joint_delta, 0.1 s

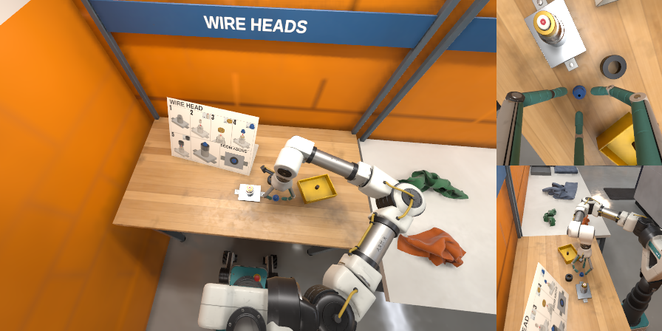R joints 100 43 -86 114 -85 95 -52, 438 -100 48, 0 0 -100, 55 -84 0, 50, tips 0 -31 199, 27 15 199, -27 15 199. Torso joints 279. Base. Head 5 62. Camera 126 -2 904, 46 4 -88, 9 -100 0

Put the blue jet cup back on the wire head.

R484501492505482487503492t500504500i496498500m503499500 B500500500
